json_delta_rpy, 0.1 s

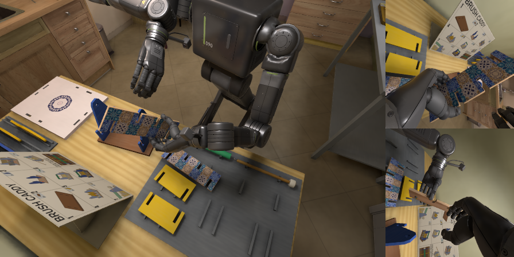R 430 -15 329, 61 -21 -76, 49 86 15, 36, tips 15 22 124, 21 72 125, 4 72 126, -13 73 121, -27 75 109. L 463 66 234, -14 -98 -11, -73 3 68, 68, tips 15 -7 125, 21 -91 125, 4 -91 125, -12 -91 122, -28 -88 109. Base. Camera 637 382 720, -42 -39 -82, -67 74 -1

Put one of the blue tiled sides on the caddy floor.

{"right": {"position": {"x": -3.6, "y": 8.0, "z": 3.4}, "rotation": {"roll": -1.6, "pitch": -0.2, "yaw": 3.6}}, "left": {"position": {"x": 0.2, "y": -5.2, "z": -0.1}, "rotation": {"roll": -0.5, "pitch": 0.6, "yaw": 0.0}, "grip": 0.56}}
